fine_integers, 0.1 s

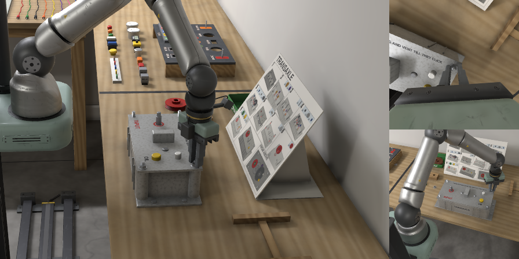R 460 -328 117, 0 0 -100, 49 -87 0, 16. Camera 172 -1766 957, 17 87 -46, 99 -16 6
45987,-32806,11710,30397,7914,-30,1615

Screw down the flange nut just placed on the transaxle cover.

45963,-32812,11710,30465,7648,-30,3115
